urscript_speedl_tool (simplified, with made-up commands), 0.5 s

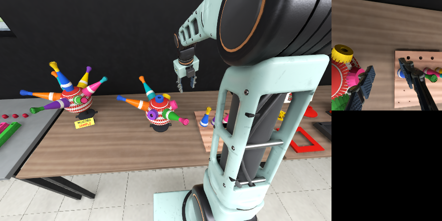R 115 389 568, 17 94 30, 91 -27 32, 58. Base. Camera 661, 0 71 70, 100 0 0

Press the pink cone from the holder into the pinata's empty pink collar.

speedl(in_tool([-0.160, 0.170, 0.065, 0.11, 0.18, 0.05]), a=5)
rq_move(148)
set_base([0.000, 0.000, 0.000])
